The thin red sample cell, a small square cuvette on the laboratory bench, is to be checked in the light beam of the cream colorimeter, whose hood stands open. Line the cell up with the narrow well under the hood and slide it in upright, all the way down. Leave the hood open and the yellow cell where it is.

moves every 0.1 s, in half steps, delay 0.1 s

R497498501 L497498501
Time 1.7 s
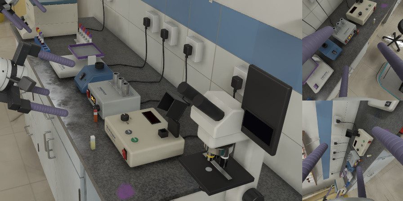C529 R450605450574546549529544415116e349638366 L392615598574562473467499406116e253590646

R497508516499500504500
R496522541497498510500
R496538566496496513500
R497548585497496518500
R494554592496494520500
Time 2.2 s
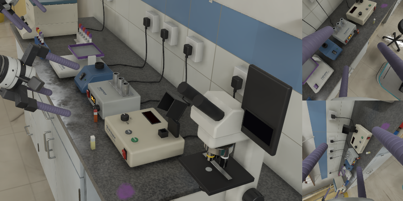C529 R450613464568555549526545414116e356630367 L392615598574562473467499406116e253590646

R494556594495494522486
R494556594495494522500 L496498499
R494554592495494522472
R494556592495494522500
R496554593496496520485
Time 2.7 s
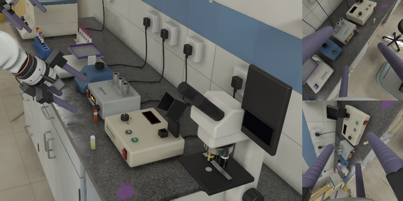C529 R450629490552570549521545413087e371612376 L392615598574562473467499406116e253590646

R496554593496496520500
R494556594495494522485
R496556593497494522500
R497556591497494522485
R497556591496494520500e563480589
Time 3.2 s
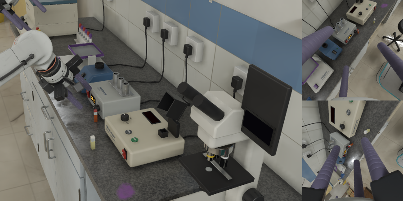C529 R450644513536580548516545412053e385599391 L392615599574562473467499406116e253590646

R497556591496494520485e559490592
R497558591497494522500
R499560590498494520500
R502560587498494520500
R503562585498496520500
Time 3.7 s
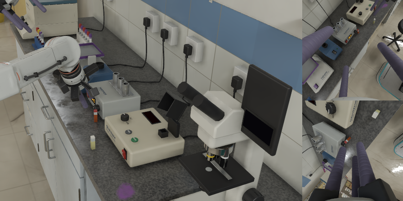C529 R449662539516588545511544411030e401596416 L392615599574562473467499406116e253590646

R505562579496496520500
R506558569497496518500
R507548552500496515500
R508540536501496511500
R507522519
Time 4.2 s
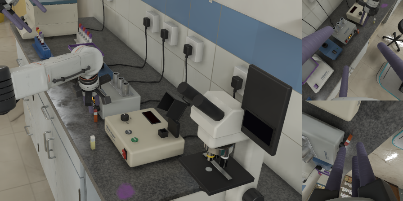C529 R451679559497591542507542409030e409605445 L392616599574562473467499406116e252590646

R500506506502500501500
hold
R499498497500500500500
hold
R501498498500500500491
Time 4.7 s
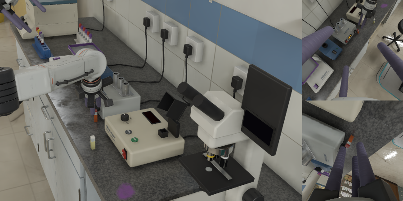C529 R452680560497591542507542410030e410606446 L392615599574562473467499406116e252590646

R503508499500498500500
R506526502500492500500
R506536506500490500500
R505534510500492500500
R501526509
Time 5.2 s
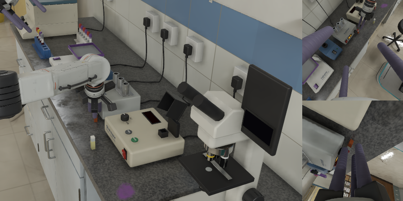C529 R453686561494591541512542410021e410609449 L392615599574562473467499406116e252590646

R497518510501498498500
R498510506
hold
hold
hold
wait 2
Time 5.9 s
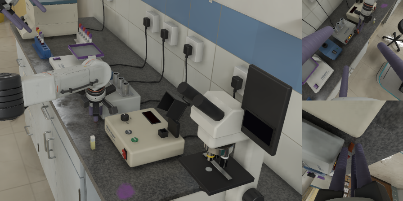C529 R453690563494591541514542410021e411612452 L392615599574562473467499406116e252590646

R497496497
R497496495
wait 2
R498498499
R496500505
R495504511
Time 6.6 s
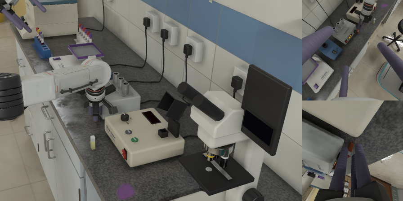C529 R453690563494591541514542410021e411611451 L392615599574562473467499406116e252590646

R494504513
R497502510
R498500506
R497500503
hold
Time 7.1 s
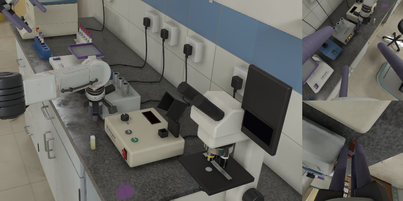C529 R453691566494591541514542410021e411612454 L392615599574562473467499406116e252590646

hold
R499498497502500501479
hold
hold
hold
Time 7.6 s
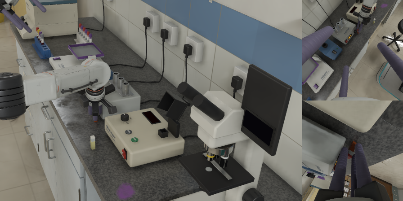C529 R452692566494591542513542410021e411613454 L392615599574562473467499406116e252590646

hold
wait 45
R499496497
R499488497
R497476495
R497458491
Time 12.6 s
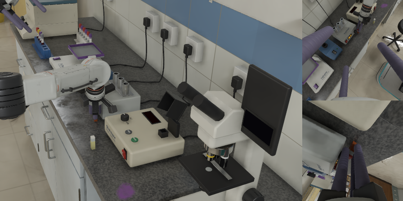C529 R452690566494591542513542410016e411612454 L392615599574562473467499406116e252590646

R496444486
R498438480
R501436477
R504442474
R503456478
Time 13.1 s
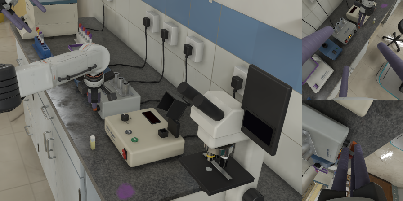C529 R453675562494590542513543411016e410605449 L392615599574562473467499406116e252590646

R502476486
R500492494
hold
hold
hold
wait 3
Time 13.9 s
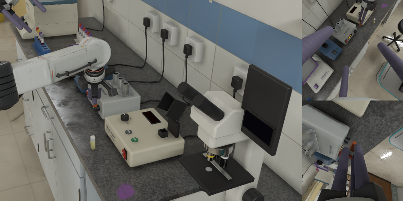C529 R453671559494591542513542410016e409602446 L392615599574562473467499406116e252590646

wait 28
R509482484500514500500
R522468469500528500500
R532468458500534500500
R536480452499536502500
R539486449499536502500
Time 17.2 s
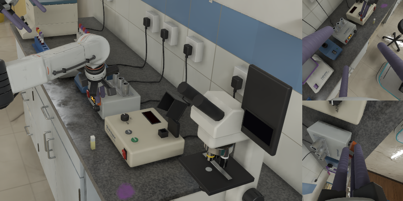C529 R460665551503591542491542410016e408599439 L392615599574562473467499406116e252590646

R539488449500534500500
R539490449500536500500
R539492449500536500500
R541492450500536500500
R543494450500536500500
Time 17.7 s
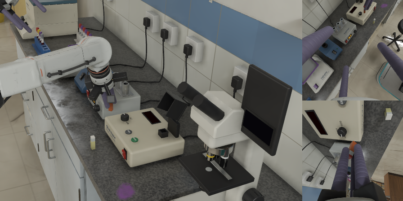C529 R471663537517591539461542418016e405597431 L392615599574562473467499406116e252590646

R545496451500536500500
R542496452500534500500
R544498453500534500500
R546498454499536502500
R547498456499536502500
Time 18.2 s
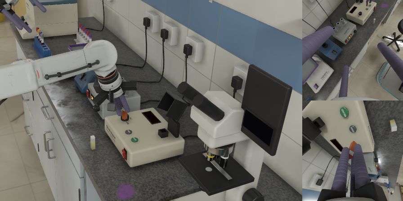C529 R484663524528591531435542437016e404596428 L392615599574562473467499406116e252590646

R549498459498536499500
R551500464499536497500
R551500470500534500500
R545502485500528500500
R537502497500522500500
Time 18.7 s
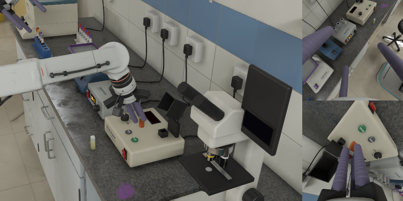C529 R497663516535591522419541459016e405595431 L392615599574562473467499406116e252590646

R519502500501514498500
hold
hold
hold
R498498499
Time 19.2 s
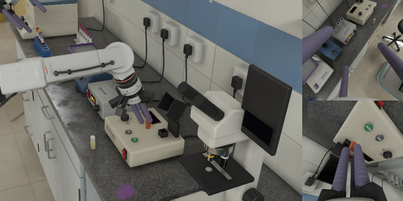C529 R501663516538591519416542466016e406596435 L392615598574562473467499406116e252590646

hold
hold
hold
hold
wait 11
R517500507498498499500
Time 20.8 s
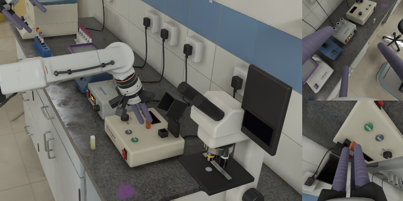C529 R501664516538591519416542466016e406596435 L392615599574562473467499406116e252590646

R534504513
R539508516500498500500
R537506516500498500500
R531504514
R524506510
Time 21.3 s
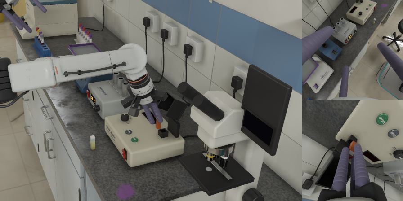C529 R510665520536591519416541463016e409600446 L392616599574562473467499406116e252590646

R515506505
R510506503
R504504501
hold
hold
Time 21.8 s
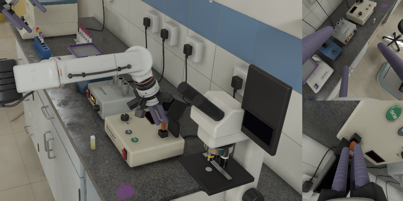C529 R514668522537591519416541463016e409603453 L392615599574562473467499406116e252590646

hold
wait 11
R497502497
R497506497503500499500
R496512499
R496516499
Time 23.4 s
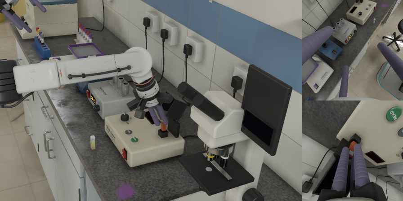C529 R514668521537591519417542464016e409603452 L392615599574562473467499406116e252590646

R498518499
R499518497
R498514499
R497508497
hold
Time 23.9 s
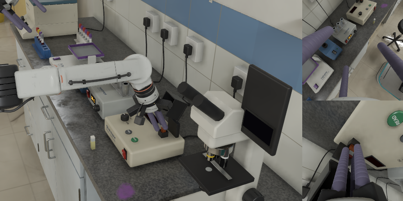C529 R514674522537591520417542464016e410606452 L392615599574562473467499406116e252590646

hold
hold
hold
R498498499
hold
hold
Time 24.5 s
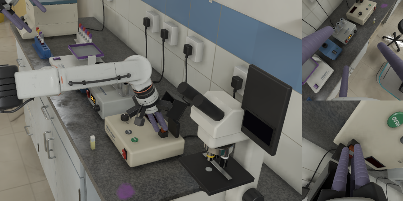C529 R514674521537591520417542464016e410606452 L392615599574562473467499406116e252590646

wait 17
R496498499500500500510
R496498499500500500506
hold
hold
hold
R495492496
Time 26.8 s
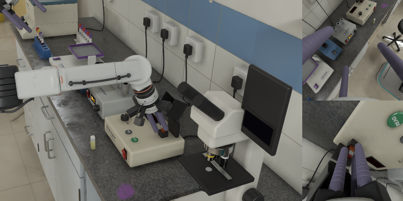C529 R514674522537591519417542464022e410606452 L392615599574562473467499406116e252590646

R489484495
R480472490
R470464482
R455460476
R442456471500500500530
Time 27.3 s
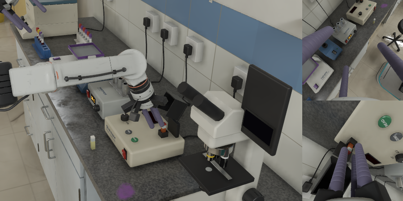C529 R509668519537591519417542464022e409602446 L392615599574562473467499406116e252590646

R431448466
R424444462499500502540
R430446463499500502540
R442452470499500502530
R465468483
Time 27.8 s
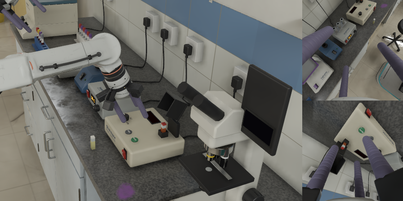C529 R491654510538590520417543464073e402591425 L392615598574562473467499406116e252590646

hold
hold
hold
hold
hold
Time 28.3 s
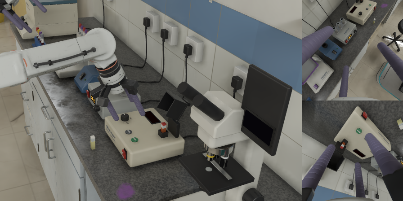C529 R488652509537591519417542464082e400589421 L392616599574562473467499406116e252590646

hold
hold
hold
hold
hold
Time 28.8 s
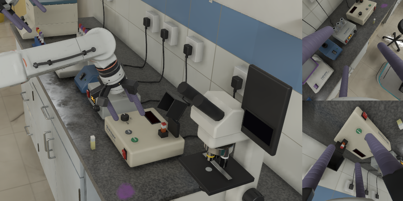C529 R488652509537591519417542464082e400589421 L392615599574562473467499406116e252590646

hold
hold
hold
hold
hold
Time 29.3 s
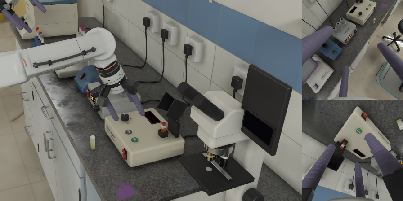C529 R488652509537591519417542464082e400589421 L392615599574562473467499406116e252590646

done
